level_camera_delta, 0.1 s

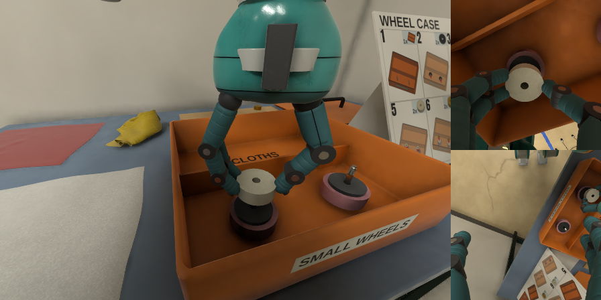R 189 -142 -18, 0 100 0, -71 0 71, 126, tips 0 -75 146, 12 74 147, -12 74 147. L 36 119 143, 0 100 1, 98 0 -18, 35, tips 0 26 145, 12 -26 146, -12 -25 146. Base. Head 45 30. Camera 200, 0 50 87, 100 0 0

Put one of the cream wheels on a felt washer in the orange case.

L500503500500500500486t500489497i500510498m500509498
